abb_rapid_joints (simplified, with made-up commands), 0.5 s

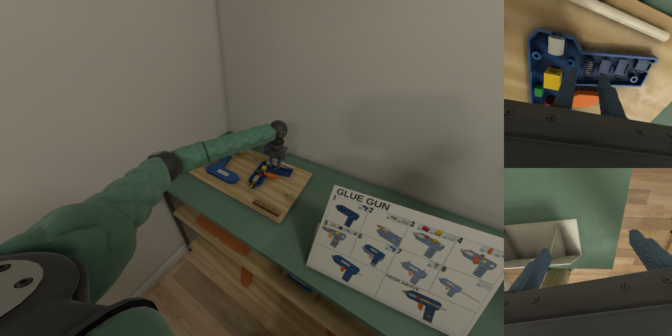R joints 101 81 -89 110 -84 100 -150, 645 -560 1167, 0 0 -100, 0 -100 0, 110. L joints 63 32 -68 81 66 -93 36, 893 174 852, 0 0 -100, -14 -99 0, 30. Torso joints 712. Base. Head 20 40. Camera 143 25 1480, 71 26 -65, 34 -94 -1
T_ROB_R: MoveAbsJ [101.5,80.8,-89.2,110.3,-84.3,100.4,-150.0], v10, fine, tool0;
T_ROB_R: g_MoveTo 110.0;
T_ROB_L: MoveAbsJ [62.9,31.9,-67.7,81.0,66.4,-92.5,35.8], v10, fine, tool0;
T_ROB_L: g_MoveTo 30.0;
Set_torso [711.9];
Set_base [0.0,0.0,0.0];
Set_head [19.9,40.1];

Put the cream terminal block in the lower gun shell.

T_ROB_R: MoveAbsJ [101.5,80.9,-89.2,110.4,-84.3,100.3,-150.0], v10, fine, tool0;
T_ROB_L: MoveAbsJ [63.3,32.6,-67.3,85.5,66.8,-94.7,39.6], v80, fine, tool0;
